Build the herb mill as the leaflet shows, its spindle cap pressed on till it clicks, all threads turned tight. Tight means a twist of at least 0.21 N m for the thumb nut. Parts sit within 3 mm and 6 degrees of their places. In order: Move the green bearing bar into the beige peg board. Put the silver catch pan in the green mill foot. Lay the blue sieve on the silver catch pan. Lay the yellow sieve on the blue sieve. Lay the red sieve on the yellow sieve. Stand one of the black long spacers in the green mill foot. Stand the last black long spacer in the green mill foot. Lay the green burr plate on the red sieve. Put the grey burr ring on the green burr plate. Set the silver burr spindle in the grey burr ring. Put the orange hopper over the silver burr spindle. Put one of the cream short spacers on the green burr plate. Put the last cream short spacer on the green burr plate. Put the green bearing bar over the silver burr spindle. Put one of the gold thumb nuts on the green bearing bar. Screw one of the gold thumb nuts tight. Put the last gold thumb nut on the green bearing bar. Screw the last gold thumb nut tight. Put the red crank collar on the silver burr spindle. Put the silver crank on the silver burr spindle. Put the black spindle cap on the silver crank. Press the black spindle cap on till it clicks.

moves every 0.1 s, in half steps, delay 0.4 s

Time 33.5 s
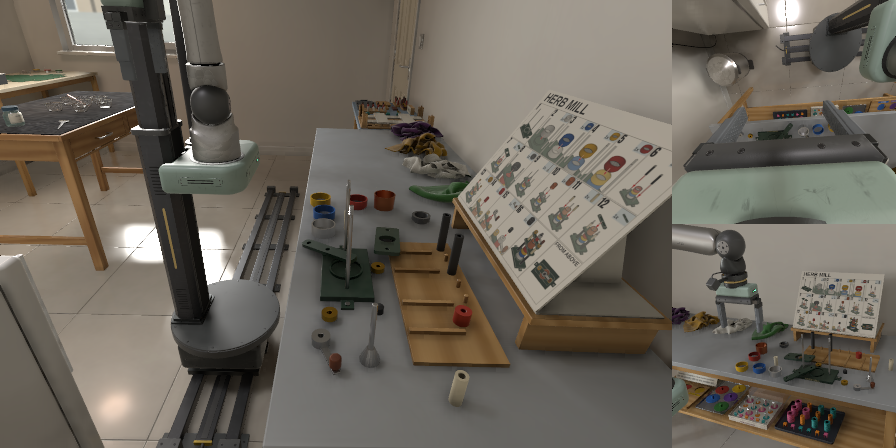C528 R419520425500600500500500600110e413456515

hold
B500496500
B500486500
B500473500
B500461500
B500451500
B500444499
B500440499
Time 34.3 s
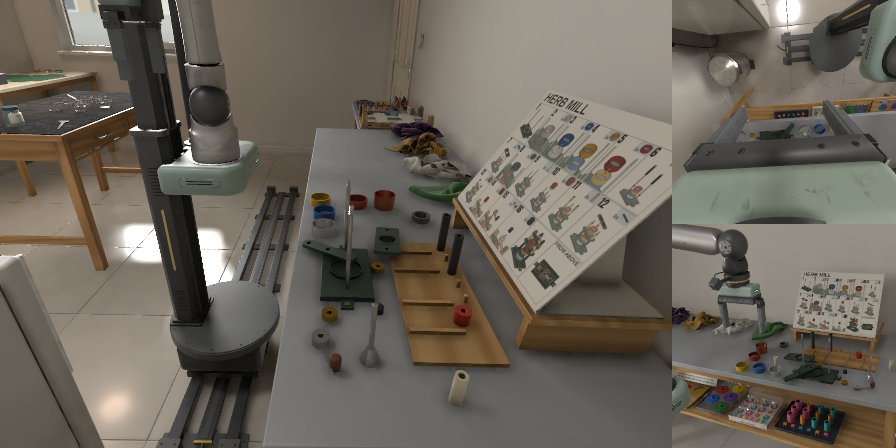C528 R419520419500600500500500600110e413456509

B500439500
B500442500
B500448500
B500457500
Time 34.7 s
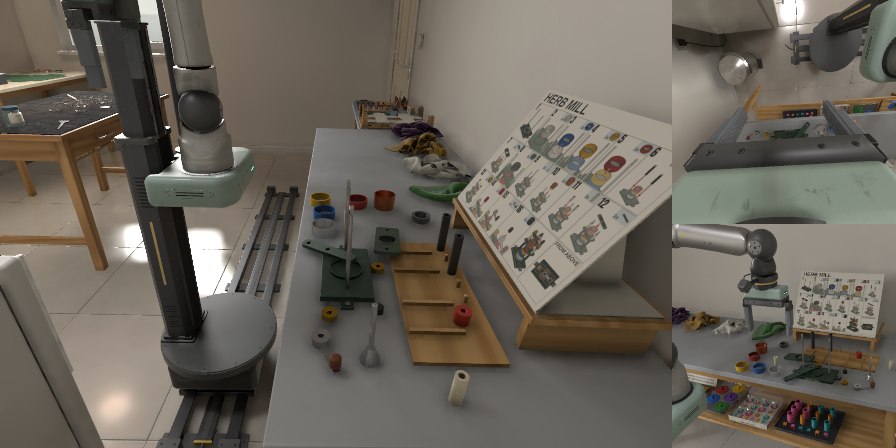C528 R419520395500600500500500600110e413456485

B500468500
B500481500
B500493500
hold
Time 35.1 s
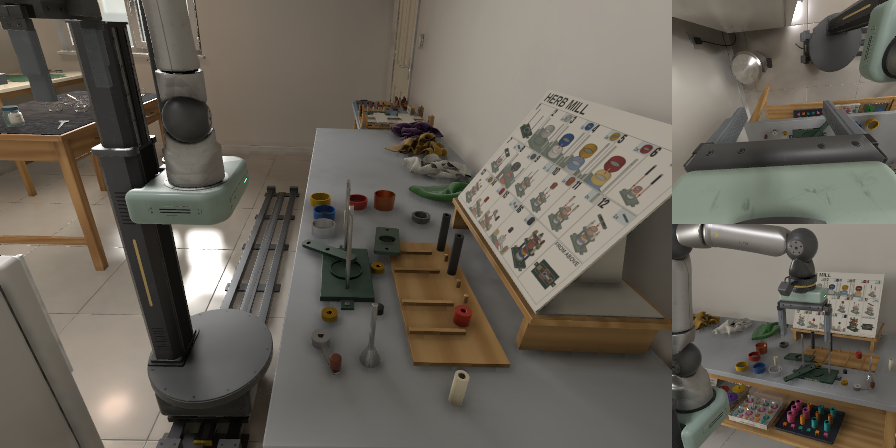C528 R419520371500600500500500600110e413456462

hold
hold
hold
R501500501500504500470
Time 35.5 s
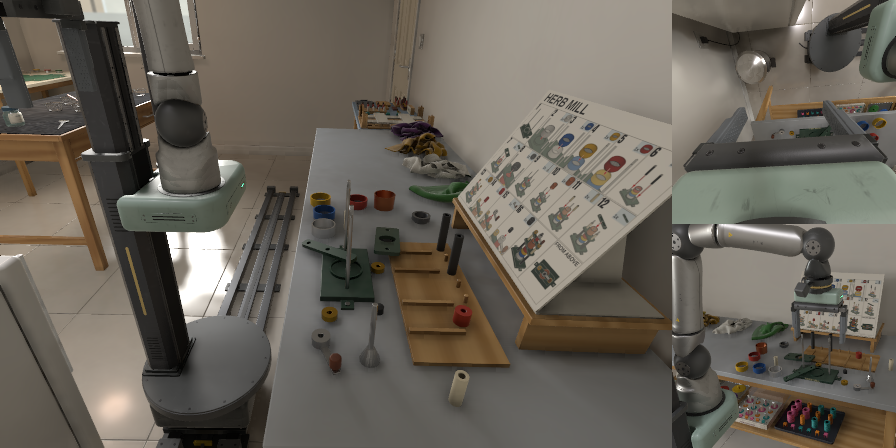C528 R419520367500600500500500600110e413456457

R516504510502524504500
R530508521500548508500
R545512529503570511500
R550512534505584513500
R555514536507588513500
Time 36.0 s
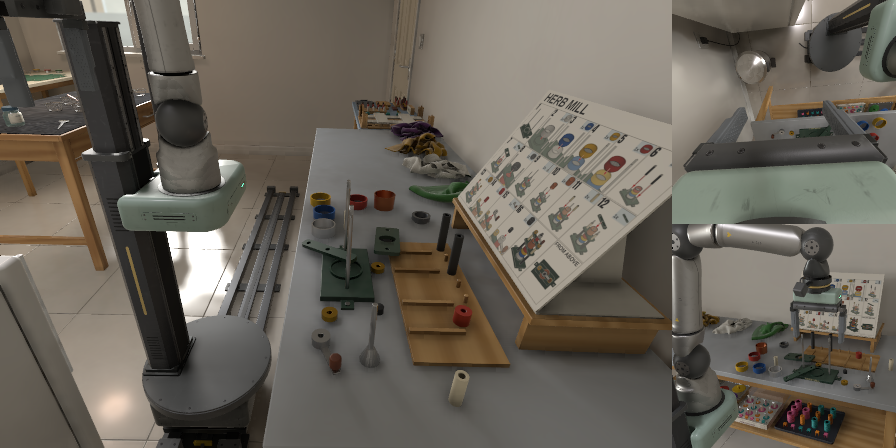C528 R419520367500600500504500600092e414456457

R555514538512590511500
R555514538513590510500
R556514537513590507500
R556514537513590504500
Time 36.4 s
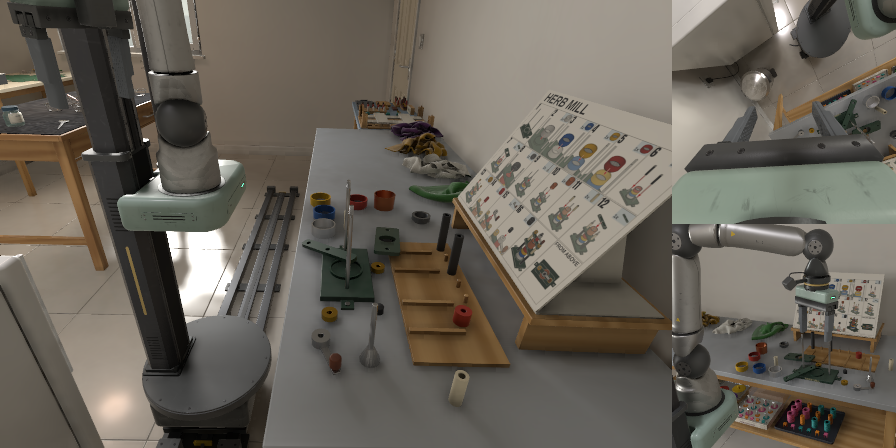C528 R429522373492600505556500583080e415456458

R555514536514588502500
R556512537517588500500
R559512537517590497500
R557514535514590494500
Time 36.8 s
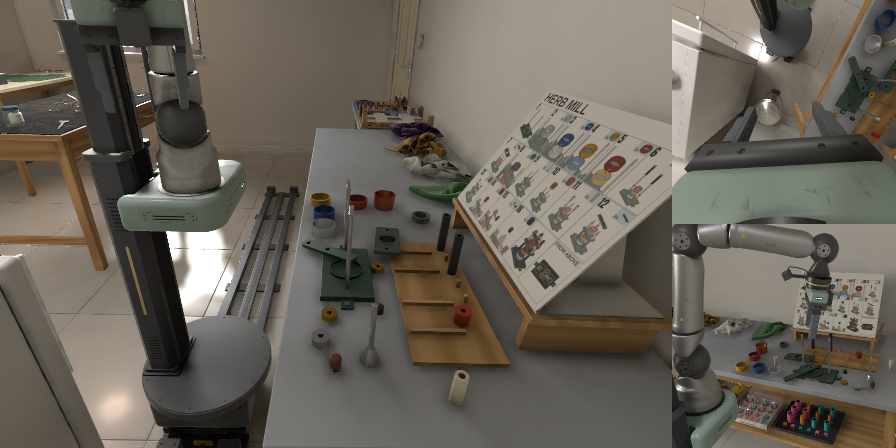C528 R441526382494598520596500528080e418457456

R557514535513588493500
R557512535511590491500
R557512533508590488500
R556512534507588487500
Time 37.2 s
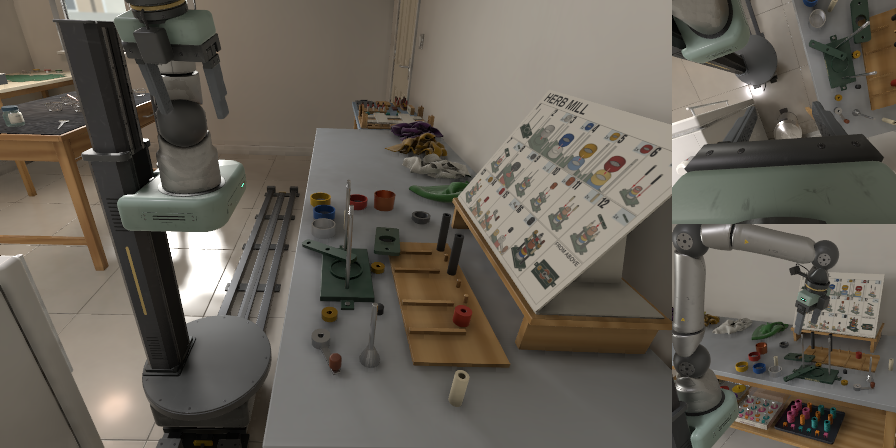C528 R454529390512595530592500461080e418456458

R555512533505586486500
R544510526504572487500e479502568
R534506519501554490500e489502555
R519504509500530494500
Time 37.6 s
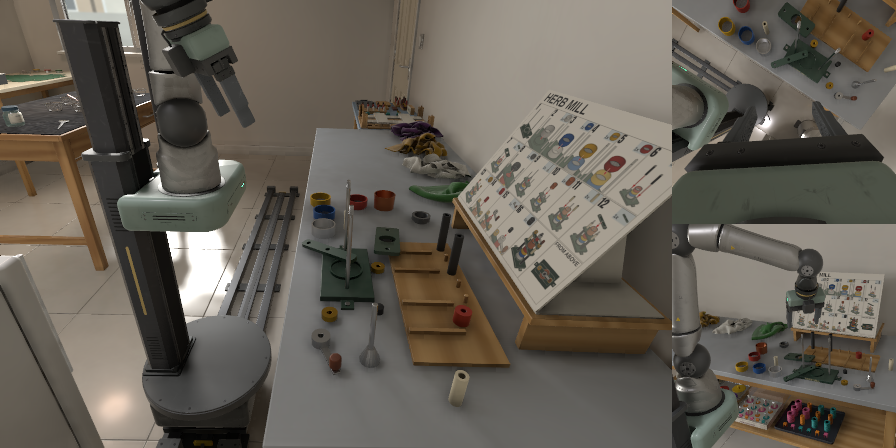C528 R467532398537591519547500412080e413455470

hold
hold
R500500500500500500500
R500500500
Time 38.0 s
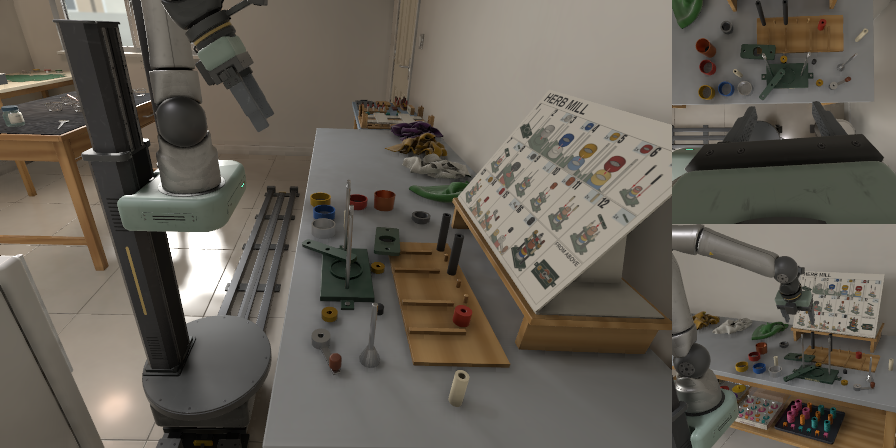C528 R476534403550587500499500400080e409455481

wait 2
R502510510500484506500
R505524521499468513500
R511546529496448518500
R509564537493430524500
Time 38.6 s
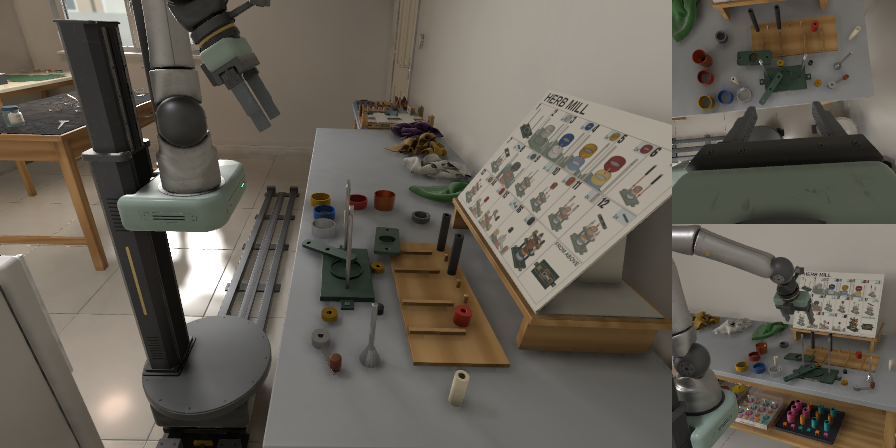C528 R476534403550586499497500400080e409455481

R508572535489420526500
R508572535488418524500
R508572535482420522500
R508572535479420519500
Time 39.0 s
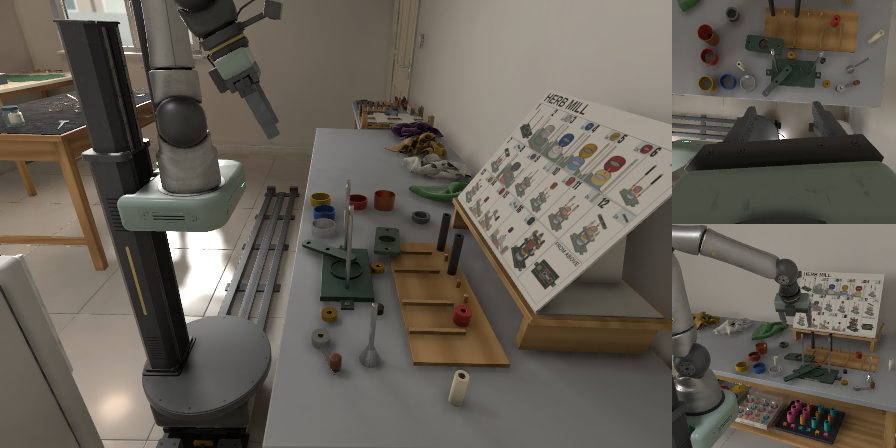C528 R478541408539592511528499404080e413455473

R508572535476420516500
R509572531473420511464
R511572532472420506500
R511572532473422502500
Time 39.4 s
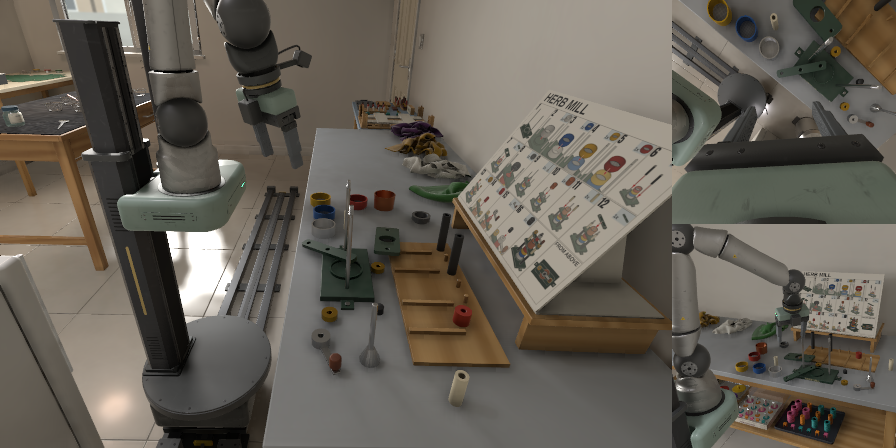C528 R479558416512598515579499439080e420456464

R516570529472422498500
R522568521473420494500
R537560505474422489500
R552548486477426486500
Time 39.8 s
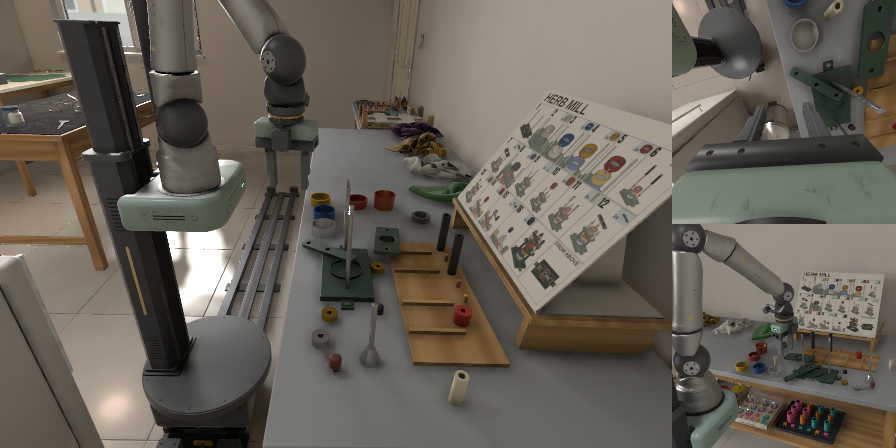C528 R482574423500600498600500497044e425456462

R564530467483438486500
R565516455488456489500e533518454
R551514458494478494500
R532518470497494497500
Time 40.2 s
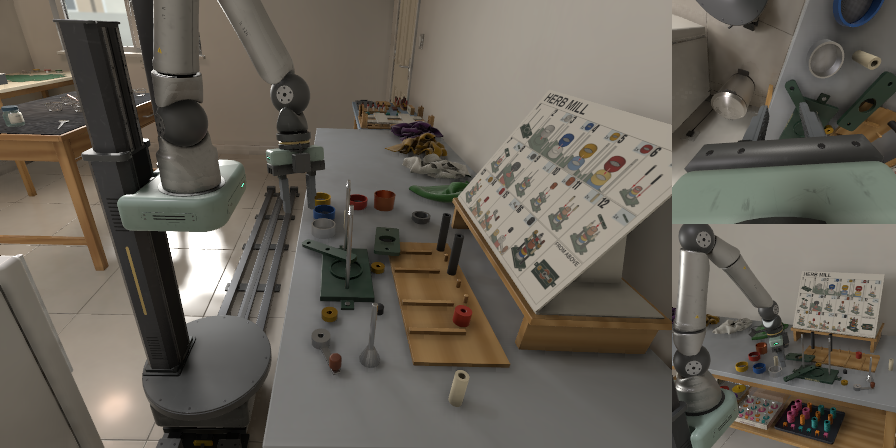C528 R488588426512597481584500555044e433459457

R517512485
hold
R499500499500500500500
hold
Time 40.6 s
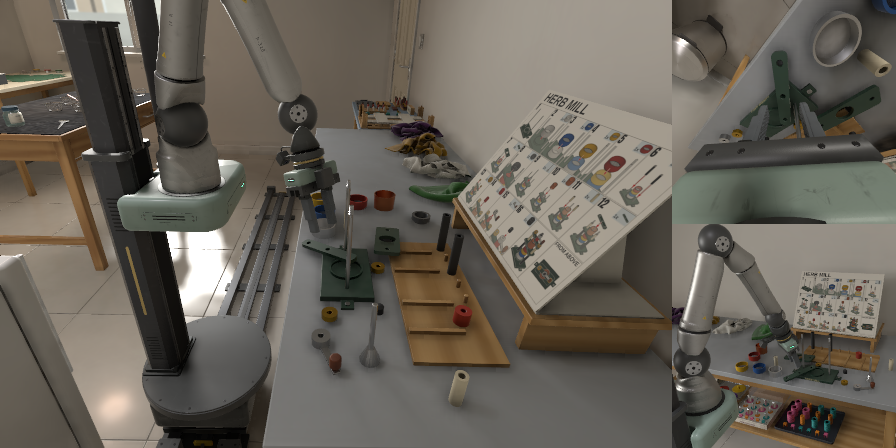C528 R501593418524595479565500576044e441463449

hold
hold
hold
R499510499497502497500
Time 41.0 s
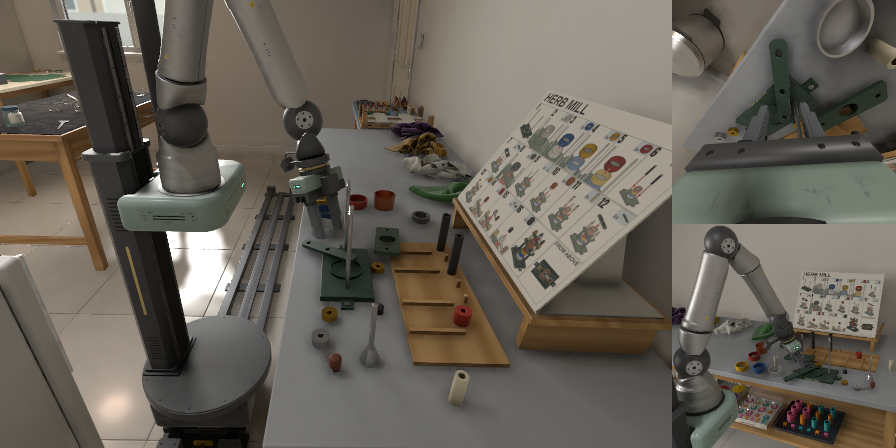C528 R502594417524595479565500576044e441463448

R499522499496504496500
R500528500496502496500
R499528499496502496500
R499528501496502496500
R499524501
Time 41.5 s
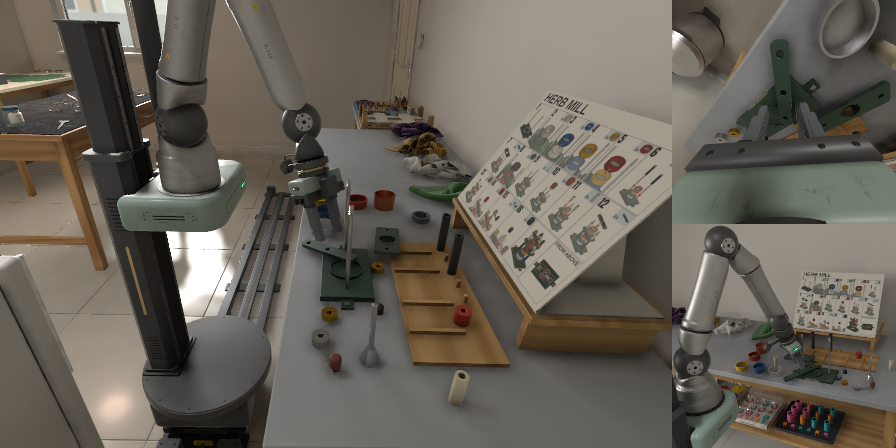C528 R502596417526594477566500575044e445464451

R500516497
R498510496
R500506500
R500504500
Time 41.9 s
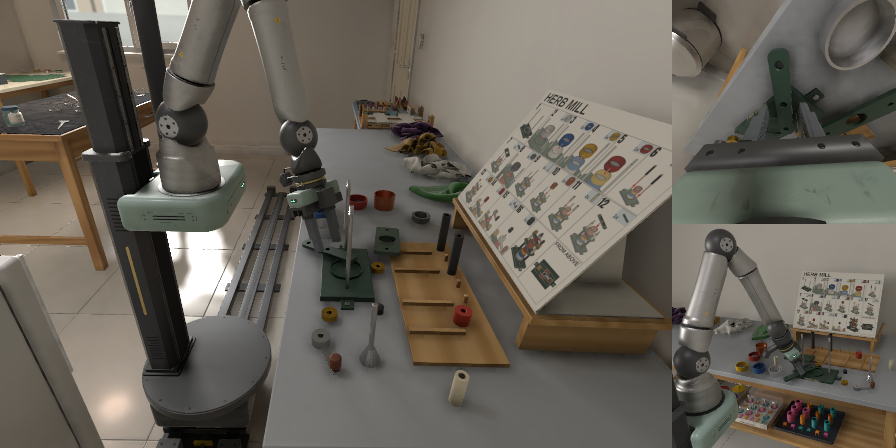C528 R502603417528593475566500575044e457467461

hold
hold
R500500500499500499470
hold
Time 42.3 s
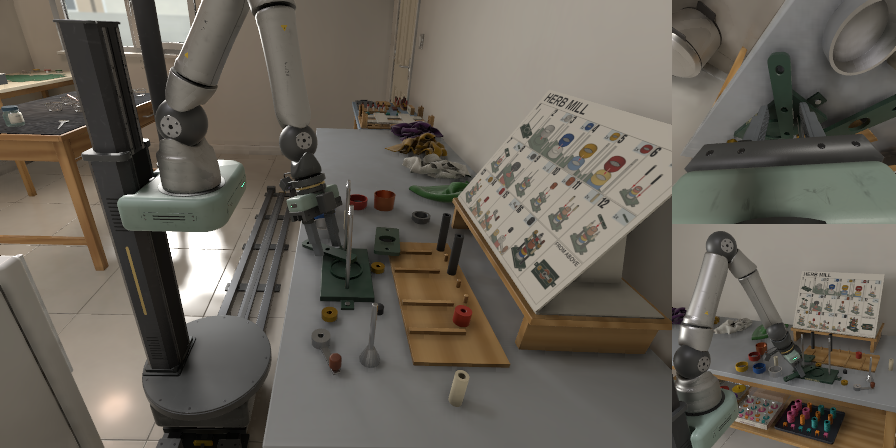C528 R501604417528593475566500575044e460469463

hold
hold
R500496500
R500478500501502501500
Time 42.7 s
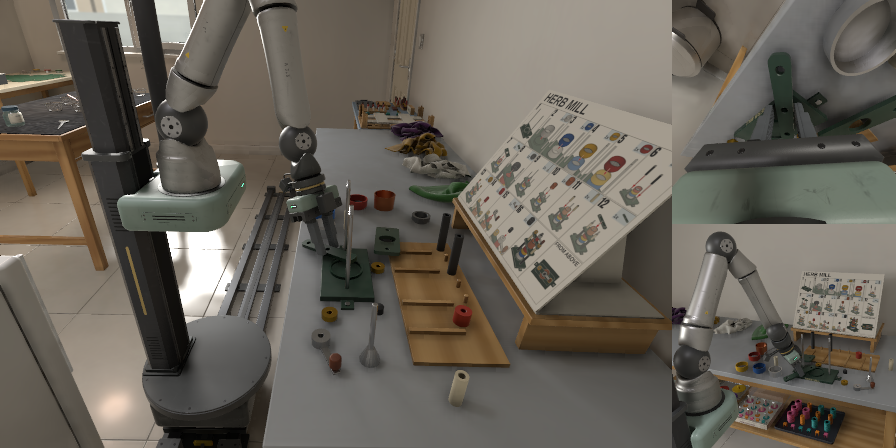C528 R502604417529592474566501575023e461469464

R500456500501504501500
R500442497500506500500
R501440499500510500500
R500438500501512501500
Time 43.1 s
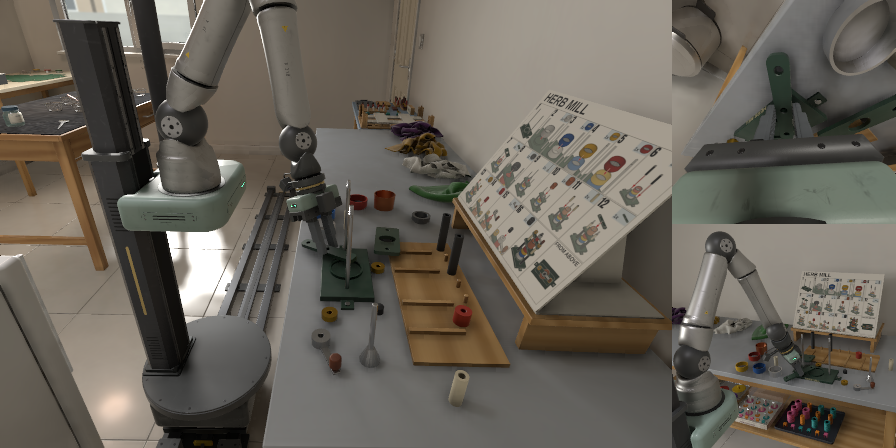C528 R502602417528593474567501574023e457467462

R499430501503514503500
R499420501504516501500
R501414501503518500500
R503412500501518501500
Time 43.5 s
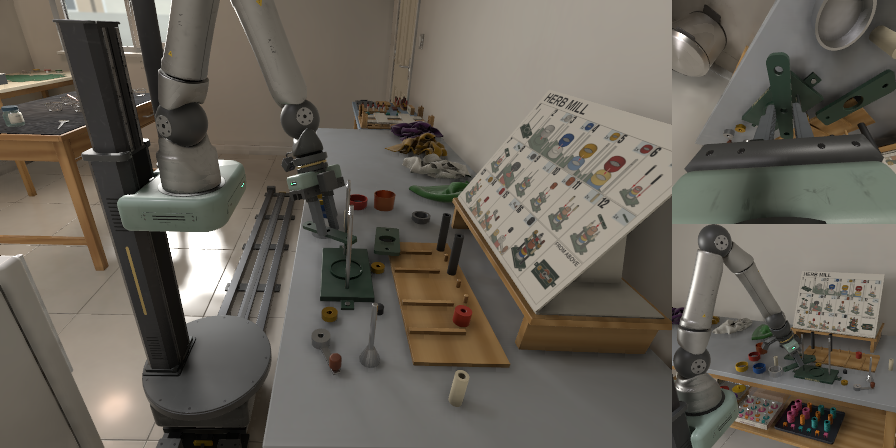C528 R501589416525593472572501569023e440461455

R504414498503518503500
R508420491503516503500
R522430483501516501500
R538446472503516500500
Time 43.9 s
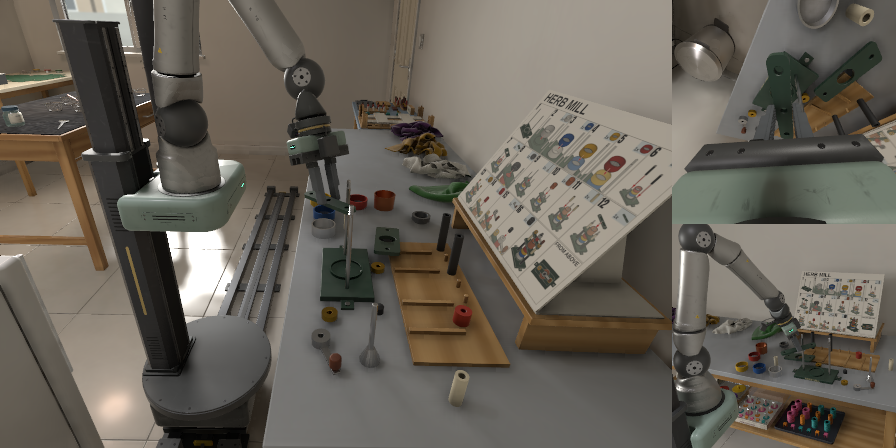C528 R501570416521593471581500559023e427457463

R553476459503516500500
R565498449501518501500
R575508442501520501500
R581514439503520500500
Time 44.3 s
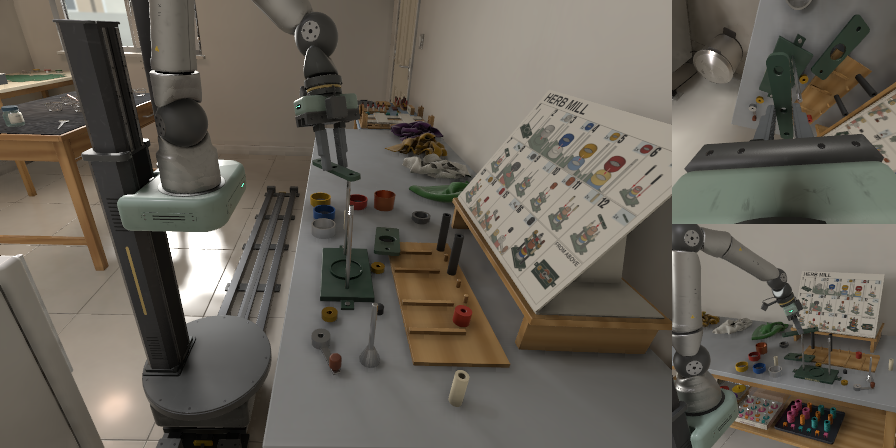C528 R506555413516594471587500548023e425456464

R579526440503522500500
R575542444501522501500
R565560452501520501500
R551576461501520499500
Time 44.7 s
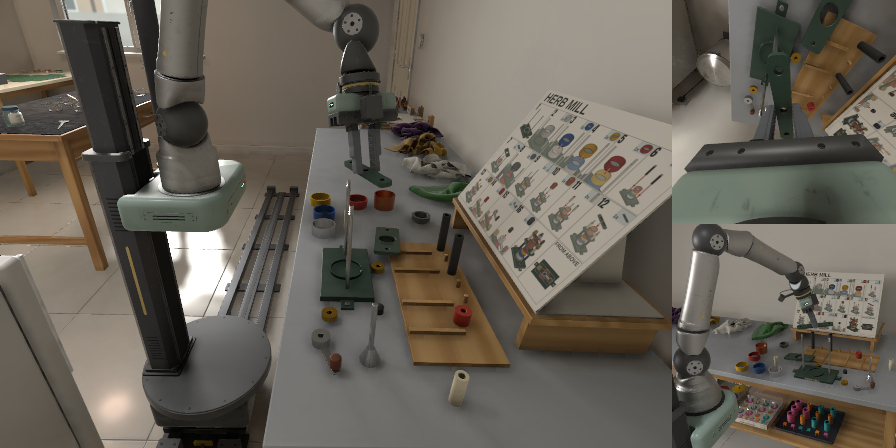C528 R522556401510595471594500535023e441462451

R537590469501522499500
R528598480501522499500
R518602487504520498500
R510596493504518498500
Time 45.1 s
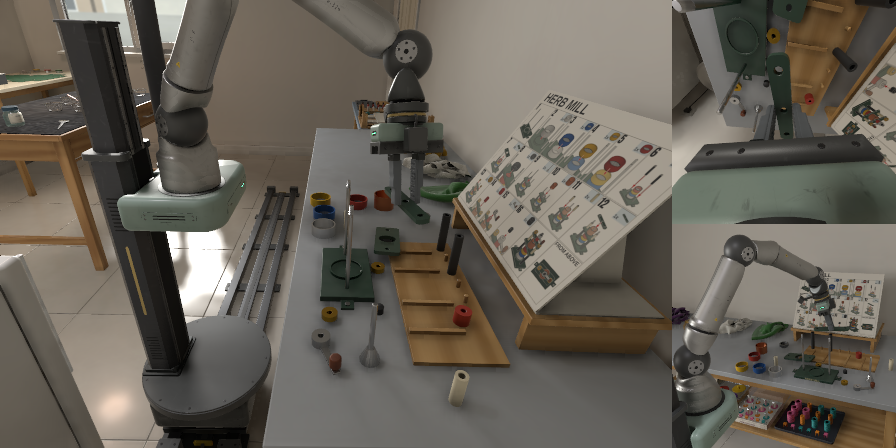C528 R537568390505596472598501519023e459474440

R504580496501514499500
R503556500500508500500
R500526500
hold
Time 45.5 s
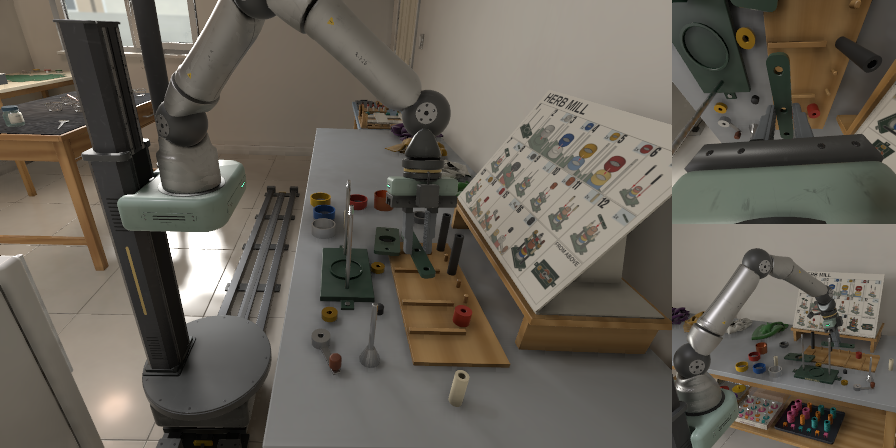C528 R541590386500597474600500503023e472486435

R499498501
hold
hold
hold
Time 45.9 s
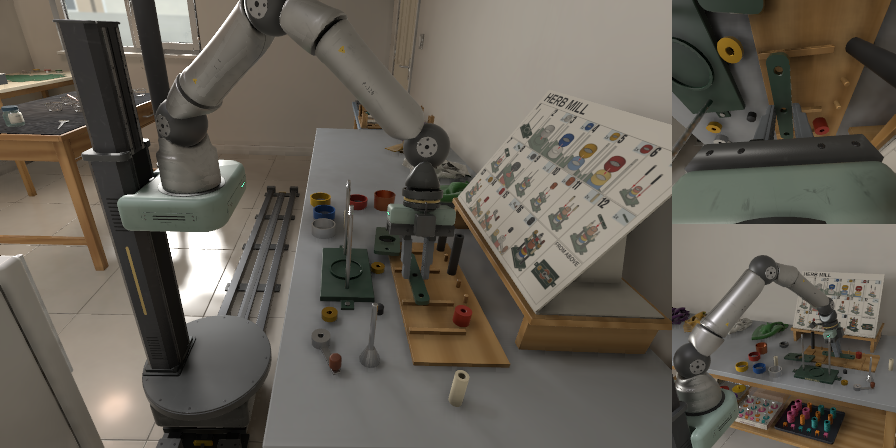C528 R541598386500597474600500499023e475490434

hold
R501504501499500499500
R503510500
R500514500
R500516500
R500516500
R500518500
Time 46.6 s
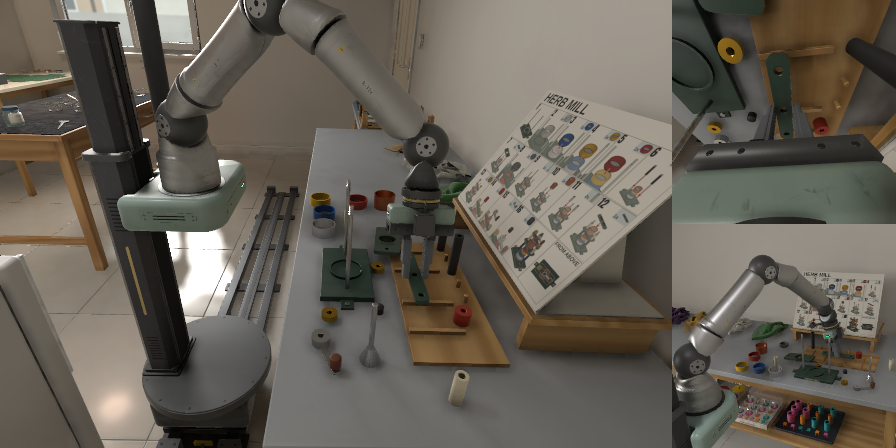C528 R541599386500596474600500499023e475490435

R500514500
R500510500
hold
hold
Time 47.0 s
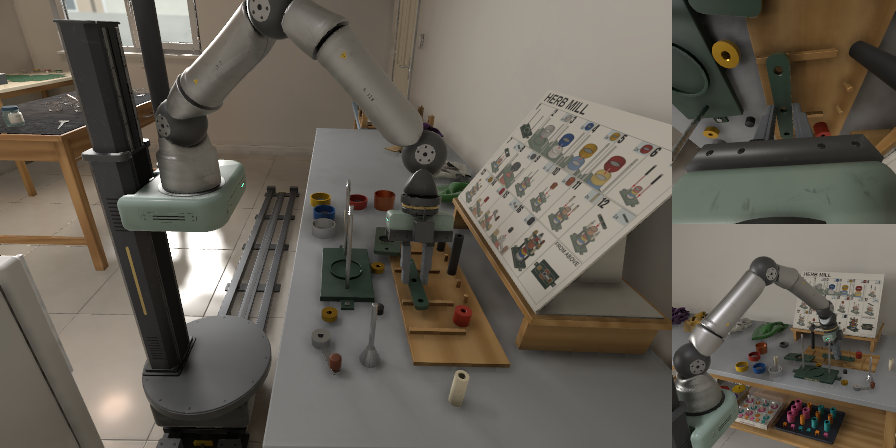C528 R542602386500596474600500499023e477492434

R500504500500500500516
hold
hold
hold
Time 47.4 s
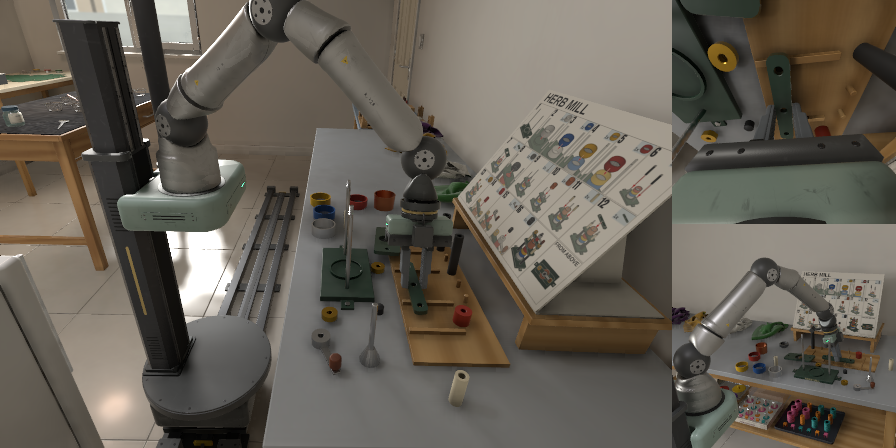C528 R542604386500596474600500499023e477492434

R499486501
R499464504e483480500
R496448521506506500500
R491444547514516500500
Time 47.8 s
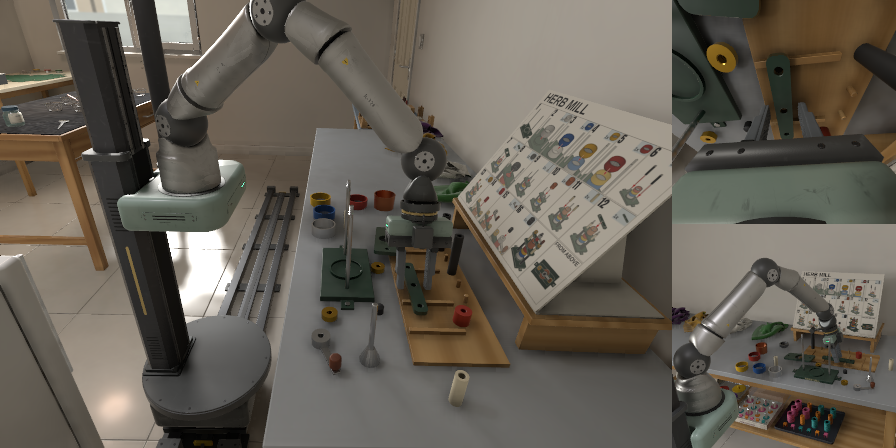C528 R541604386500596474600500499039e477493434

R486446570521522498500
R484456587525526497500
R480466594527528495500
R478472598527528495500
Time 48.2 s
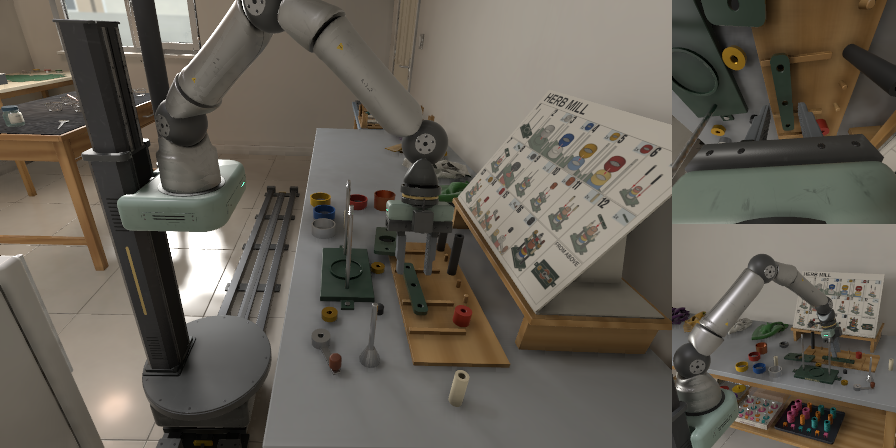C528 R540594391499598478600500494039e473487436

R468472594525526494500
R460474591525526494500
R447474582525526491540e434456514
R435474571525526488500
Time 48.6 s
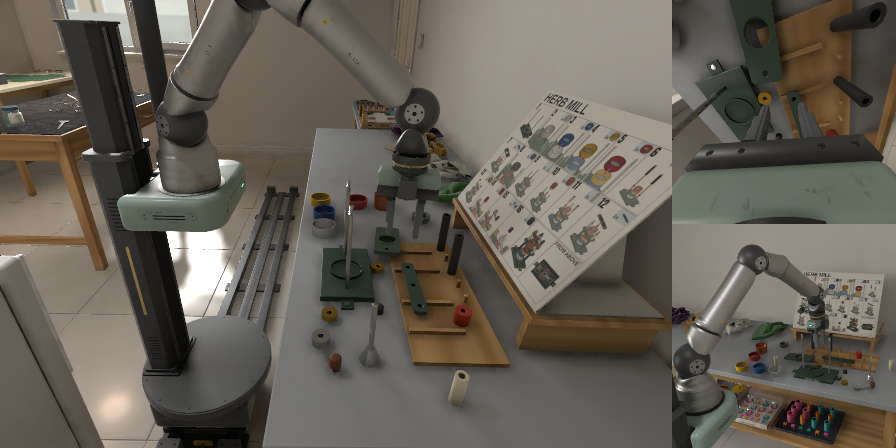C528 R536586411500600498596499473039e465478440

R424474563525528488500
R416478556522528488500
R416492547521526487500
R420510543521524487500
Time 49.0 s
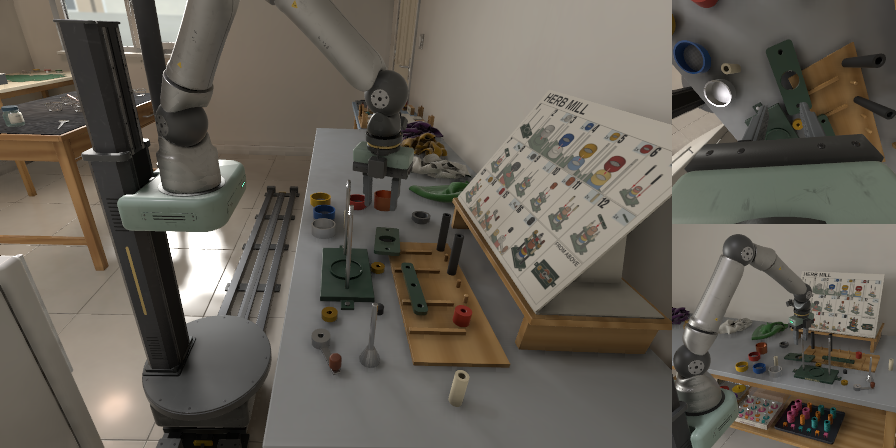C528 R525580430509598515589499454075e451468445

R434534534521524487500
R451560525519524485500
R469572515515520487500
R487566507508514491500
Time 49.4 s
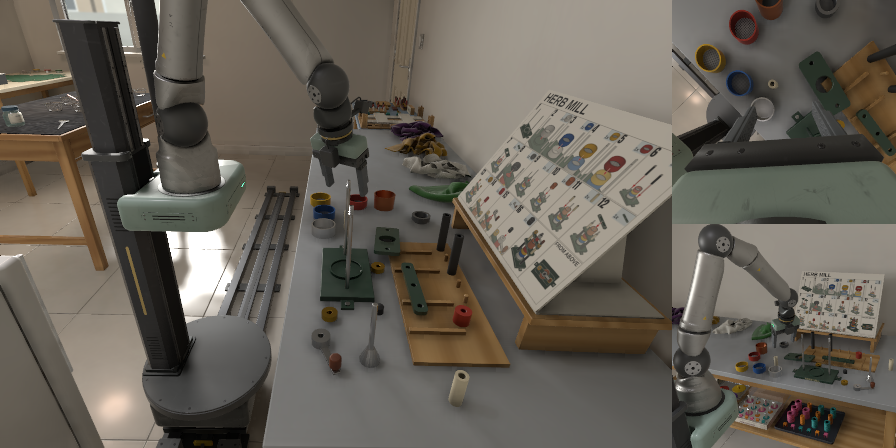C528 R507578441523593528578499437079e434460451

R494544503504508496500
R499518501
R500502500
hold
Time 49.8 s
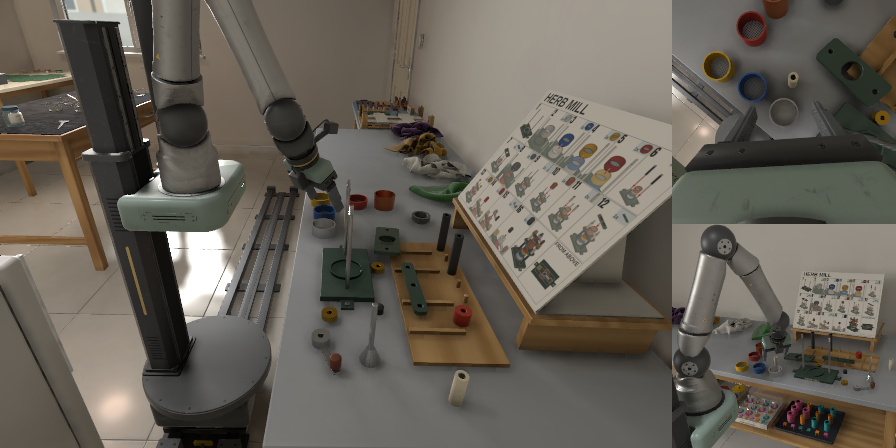C528 R499592445536587533567500426079e435463442

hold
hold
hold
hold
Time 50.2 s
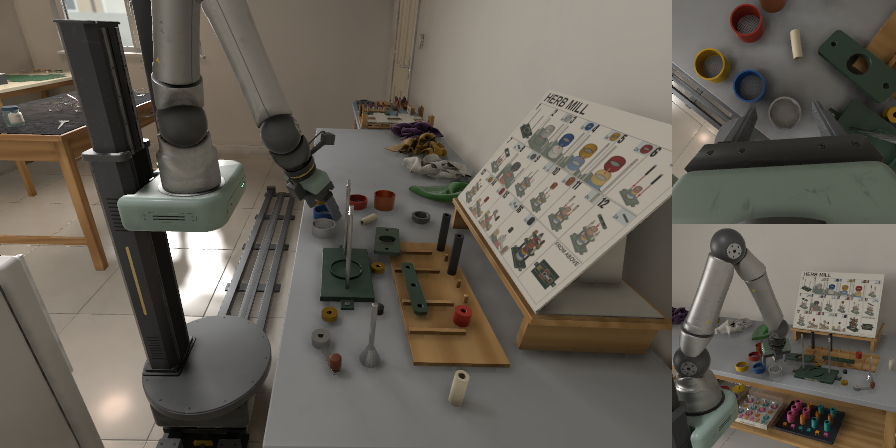C528 R499594445537587533566500425079e436464439

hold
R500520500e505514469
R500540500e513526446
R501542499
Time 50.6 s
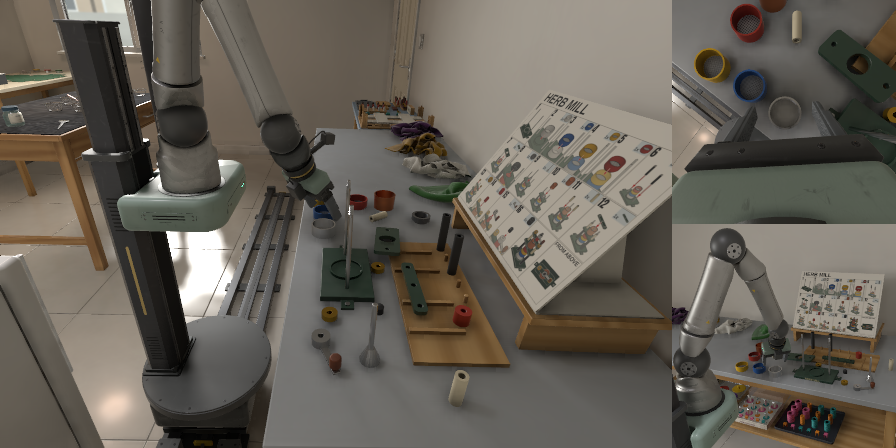C528 R499594445537587533567500425079e436464439

R500534500
R500524500
R500518500
R500510500
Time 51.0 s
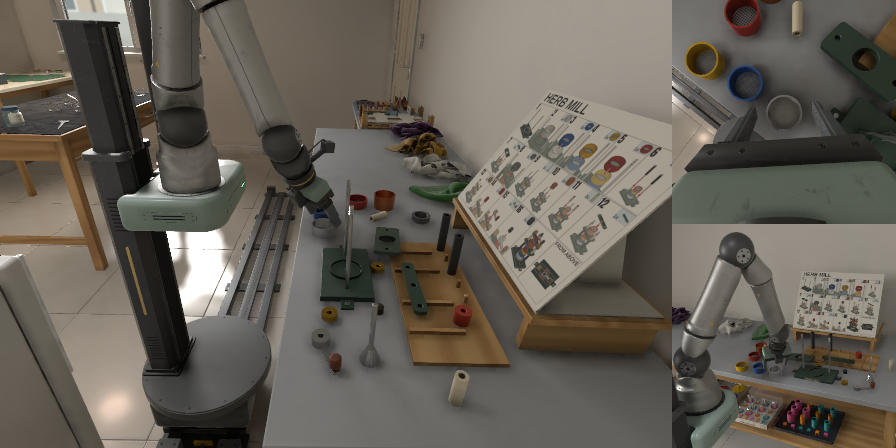C528 R499601445537587533567500425079e438469430

R500504500500500500470
hold
hold
hold
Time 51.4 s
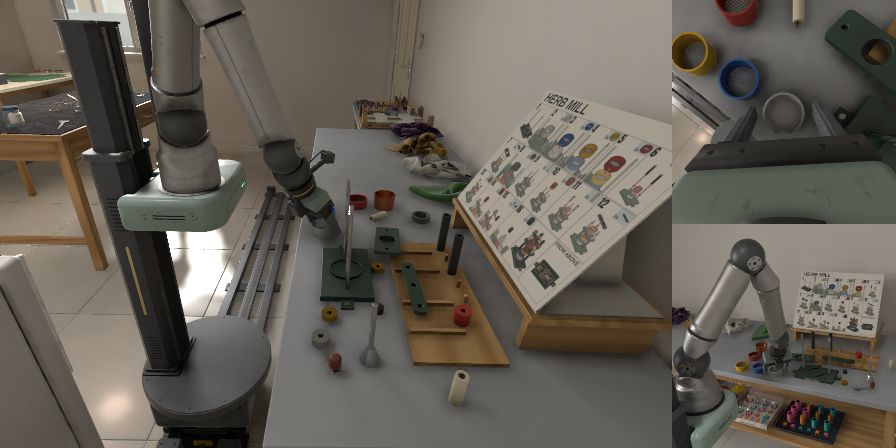C528 R499605445537587533567500425079e439472425

R499496499
R497478494500502500500
R495460485500508500490
R490458455500522500500
R484464427500534500500
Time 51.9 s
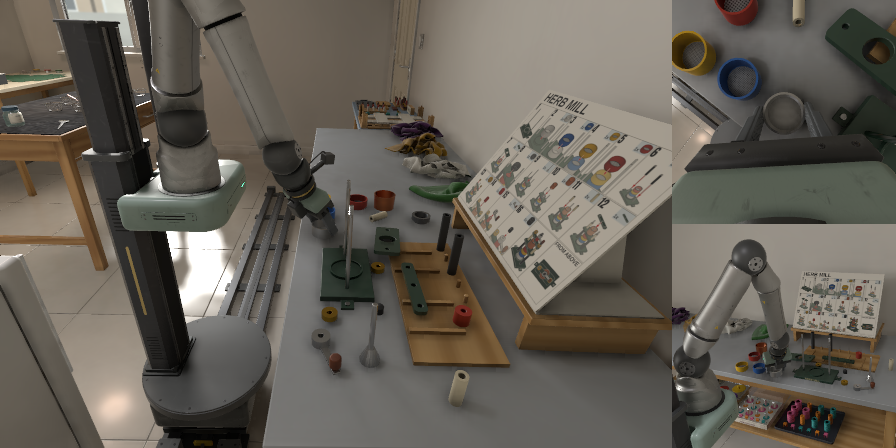C528 R499605445537587533567500425057e439472425

R479476409500540500500
R479488400500544500500
R485496394500546500500
R493498397500544500500
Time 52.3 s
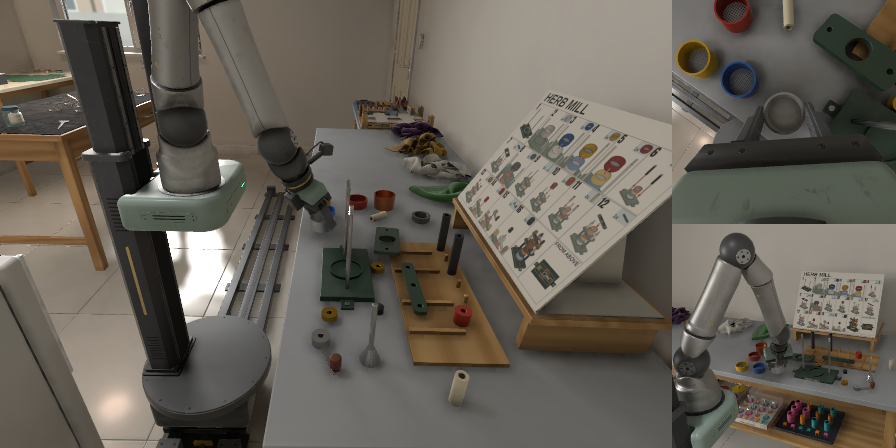C528 R497598438541587529557500418056e433466434

R513500411499540499500
R537500430499534499500
R561502456499528501500
R579502478499520501500
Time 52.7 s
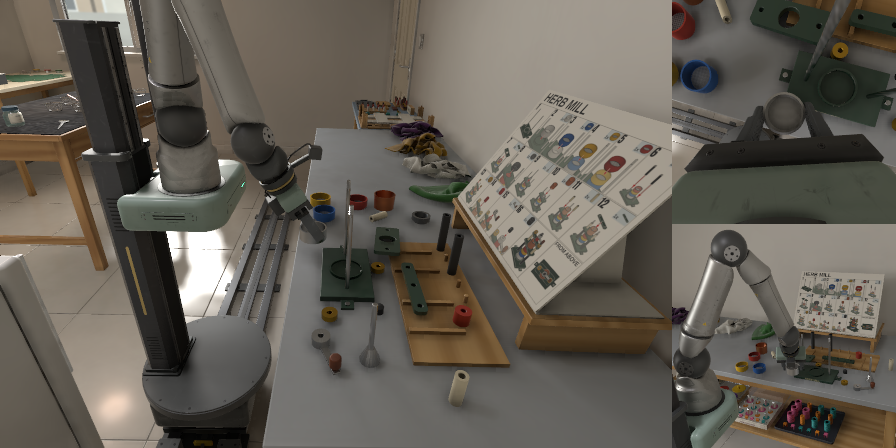C528 R494595416548587514527501404056e429465432

R568510493500510500500
R542518499
R521514501
hold
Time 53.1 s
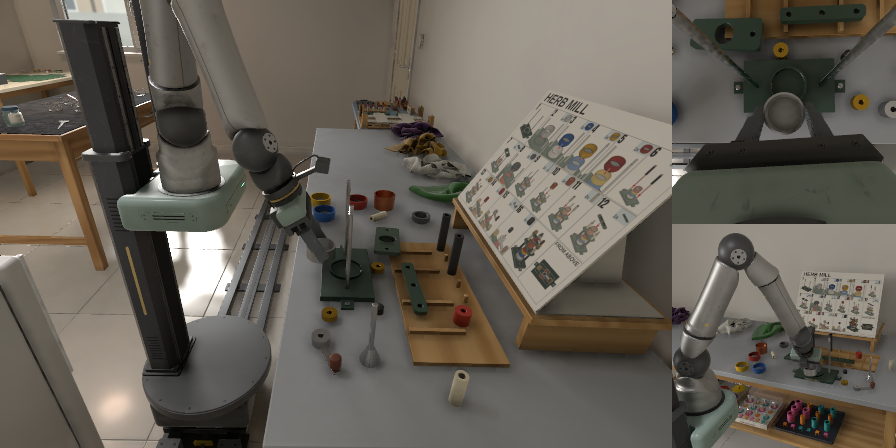C528 R504595402550587502503500400056e436469429

hold
hold
hold
hold
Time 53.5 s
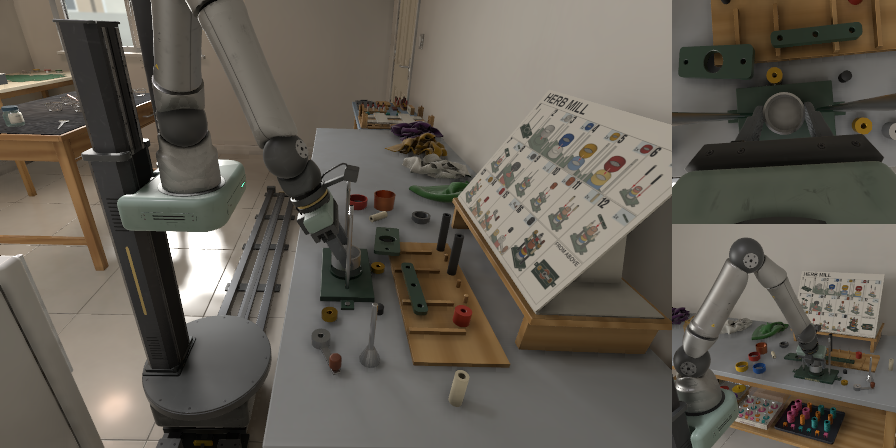C528 R512598402550587500500500400056e440472427

hold
R500504500e491504489
R500508500e491508483
R500510500e495508485
R500512500e498508484
R500512500e497510483
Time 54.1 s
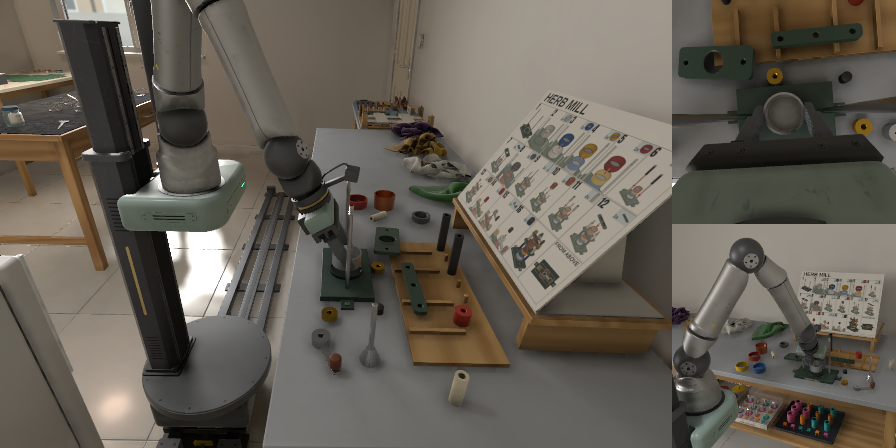C528 R512598402550587500500500400056e439472426

R500510500e495510485
R500510500e497508486
R500508500e495508487
R500504500e497504492
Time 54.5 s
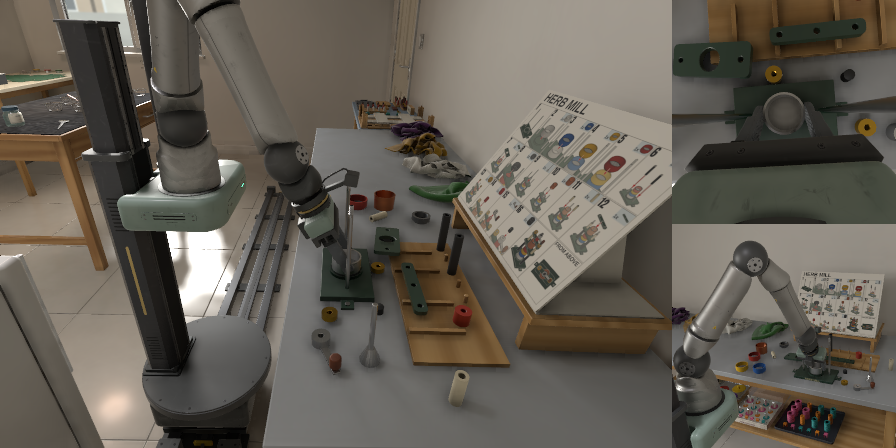C528 R512601402550587500500500400056e438474422

Re500502497
hold
hold
R500502500500502500510
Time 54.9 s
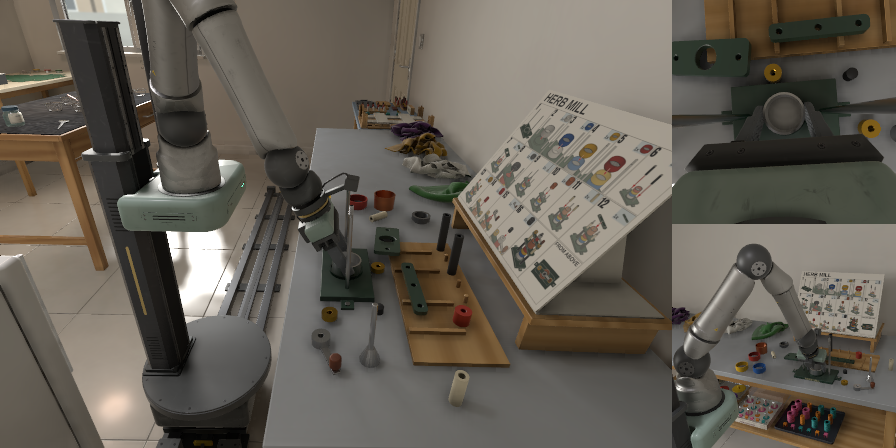C528 R512602402550587500500500400056e437475420

R500502500500502500509
R500502500500500500500
hold
R500490500
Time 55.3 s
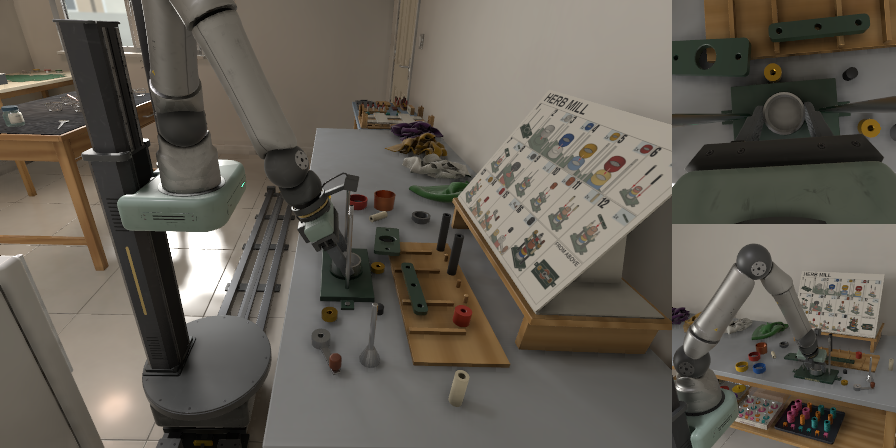C528 R512602402550587500500500400058e437475419

R500470500
R490460502
R469468501
R446480504500494500500
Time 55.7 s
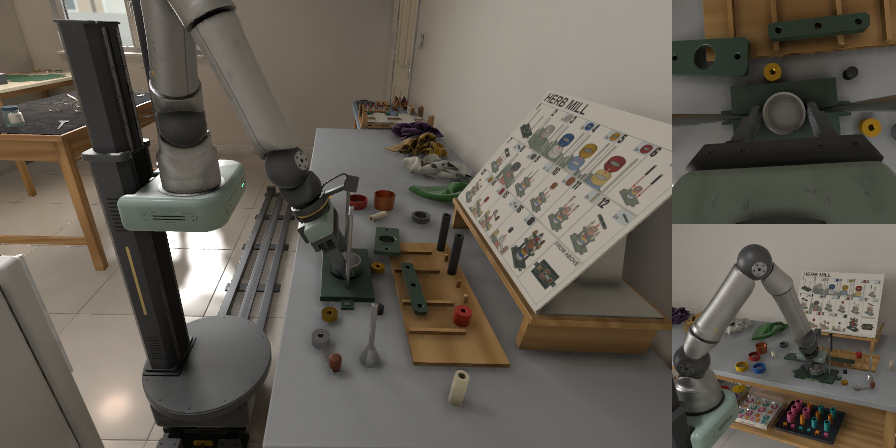C528 R512602401550587500500500400065e437475420

R430490513500482500500
R431496534500470500500
R446498562500460500500
R467498587500452500500
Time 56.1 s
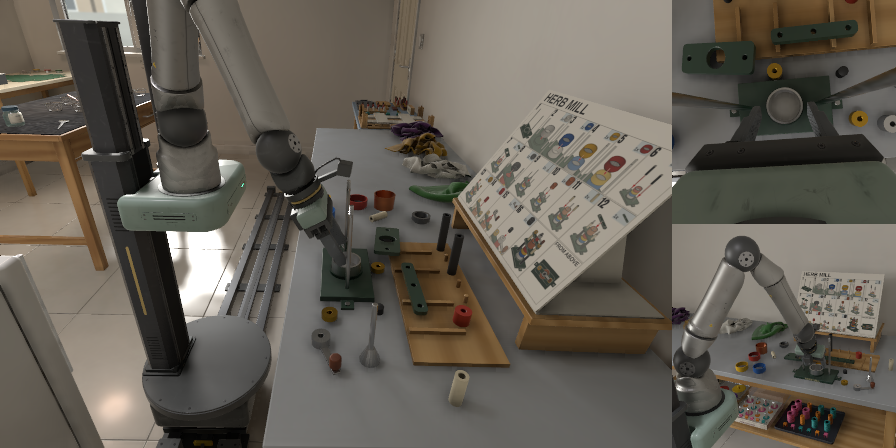C528 R505595402550587501501500400065e434468429

R487496601501446501500
R502496605501444501514
R510496606500446500500
R514494604500446500500
